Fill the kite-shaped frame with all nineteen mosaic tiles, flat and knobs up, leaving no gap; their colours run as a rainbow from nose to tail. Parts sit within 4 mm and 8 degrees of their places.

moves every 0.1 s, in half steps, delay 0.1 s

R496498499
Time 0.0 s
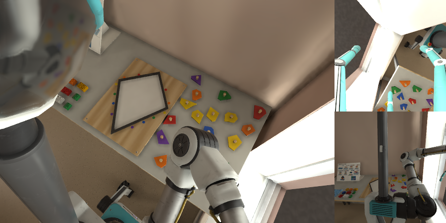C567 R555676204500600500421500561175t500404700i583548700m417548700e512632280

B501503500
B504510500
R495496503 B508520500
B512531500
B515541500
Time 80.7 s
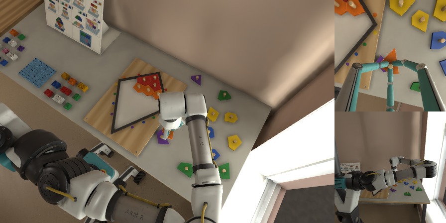C567 R493714327496600506575507434009t500489699i510506699m491505699e517634240

R408498630501398503500e519462671
R406498629501398503500e506470671
R406498629501398503500e493480671
R406498629504398501500e479488670
R407498627502398501500e470500665
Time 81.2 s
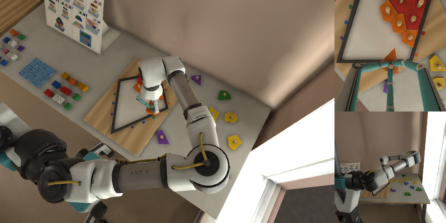C567 R474715354492600501600508504009t500489699i510506699m491505699e517627279

R407498627502398501500t500505499i491494497e456502662
R407500627502398501500
R410502624502400501500
R418508606502414501500
R435516586502430501500
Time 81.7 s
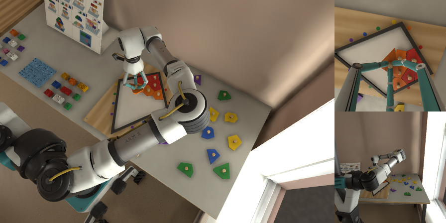C567 R455715381493600495570509571009t500489699i510505700m491505699e505629313

R456524557502452501500
R471530535502470501500
R486536516502484501500
R494538506e497518509
R497528501
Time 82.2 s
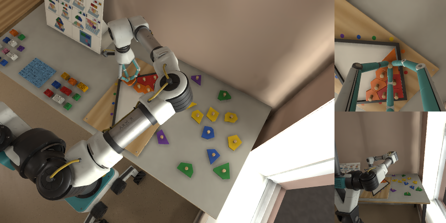C567 R447721392494600493546509588009t500489699i510505700m491505699e500634323

hold
hold
hold
R499500497503504499500
R497502497505506497500
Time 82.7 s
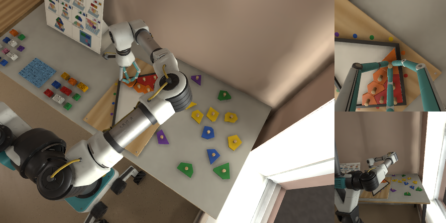C567 R447724392494600494545508589009t500489699i510505700m491505699e500634323

R497506497505506497500
R496510499t500506498i490496496
R500512500
R501510503
R501504503
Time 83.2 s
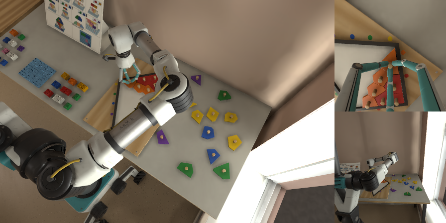C567 R448726392495600496548506587009t500489699i510506699m491505699e500635322

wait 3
Rt500503499i495497498m504498498
Rt500500501i500500501m500500501
Rt500499500i501500500m499500500
Rt500498500i501501500m499501500
Rt500498499i502501499m498501499
Rt500497500i502501500
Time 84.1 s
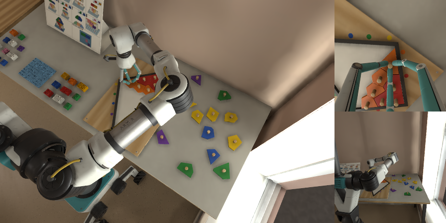C567 R448727392495600496548506587013t500487699i511507700m489506699e500635323

Rt500497500i503502500m497502500
Rt500497500
hold
Rt500499500m499501500
R498490499
R498474499
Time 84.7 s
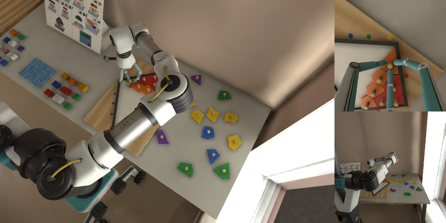C567 R448727392495600496548506587021t500483699i515509700m486508699e500635322

R501460498
R506456494500502500500
R522460484500506500500
R544468470501508498500
R571474452501512498500
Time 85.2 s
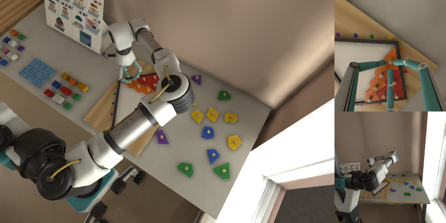C567 R450720391495600497550506587021t500483699i515509700m485509699e503631318

R594482434499516496500e548486413
R615490422499522496500
R628494414499524496500
R634496408501524496500
R637498405502524494500e543508367
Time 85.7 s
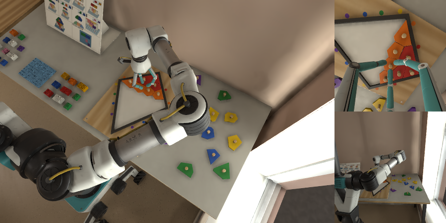C567 R473717376497600498561504579021t500483699i515509700m485509699e514630295

R637498405500524494500e534508368
R639496407500526494500e524508373
R637496407500526494500e516514377
R639496407502524494500e509516379
R637498407502524494500e503518385
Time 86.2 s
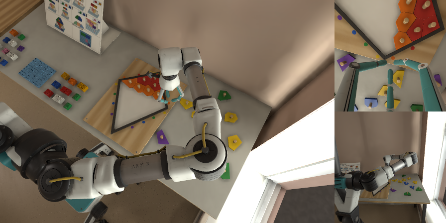C567 R504717356500600500575500566021t500483699i515509700m485509699e519632266

R639498407502524494500
R639498407502526494500
R637496407502526494500
R637496405502526494500
R639496407502524494500e488516435
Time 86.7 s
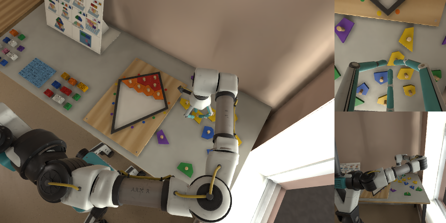C567 R534717336503600502586497551021t500483699i515509700m485509699e518637245

R634498408502524494500e487512443
R631500411503522492500e489512456
R615506420502520494500e492516468
R596514433502518494500e496514482
R572524450501514496500
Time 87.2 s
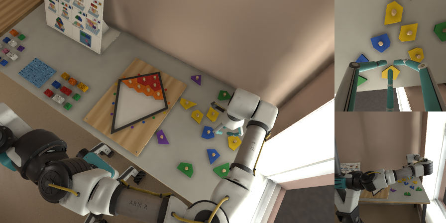C567 R563718317506600503593493536021t500483699i515509700m485509699e516639235

R546528469501508496500
R523526482
R509514492501502498500
hold
hold
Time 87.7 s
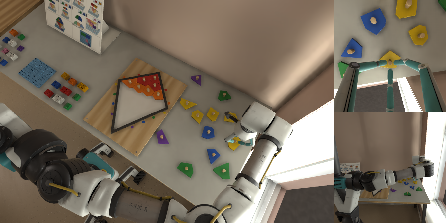C567 R571723312508600503595492531021t500483699i515509700m485509699e516641235

hold
R497506501
R497516501
R497528501
R497530501t500502500i497498500m502499500
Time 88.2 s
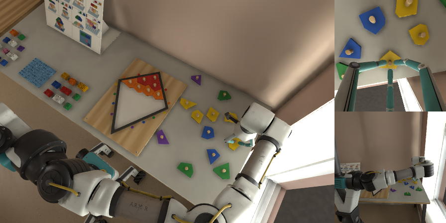C567 R571726312508600503595492531021t500483699i515509700m485509699e516642235

R496520499t500504500i496497500m504498500
Rt500504500i496497500
R496500499t500504500i495497500m504498500
Rt500504500i495497500m504498500
Rt500505500i499500500m504497500
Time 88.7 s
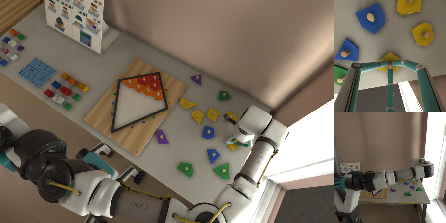C567 R571729312508600503595491531011t500488700i510506700m490506700e516642235

Rt500503499i495497498m504497498
Rt500506497i490494495m509495496
R497494501t500503498i492495497m506496497
R497480501i494496498
R496464501i494497498m505497498
R491448503t500504499
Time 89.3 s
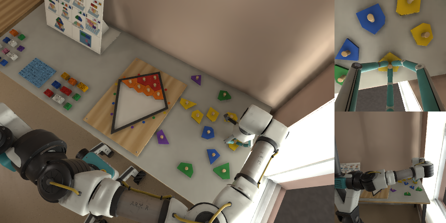C567 R571727312508600503595491531010t500488699i509505700m490506699e516642235

R480442508500502500500
R459442520500504500500
R436448533500506500500
R408460547498508499500e503484511
R385472561498510499500e504482518
